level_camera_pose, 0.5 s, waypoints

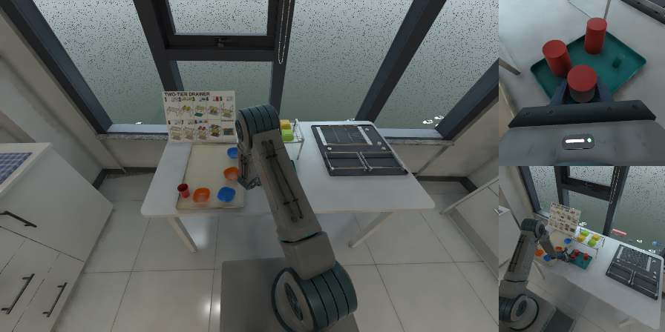R 98 764 617, 47 62 63, 83 -7 -56, 48. Base. Camera 791, 0 75 66, 100 0 0
R524691404547562563583493444048 B500500500

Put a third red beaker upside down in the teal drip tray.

R524692404547562563583494444058
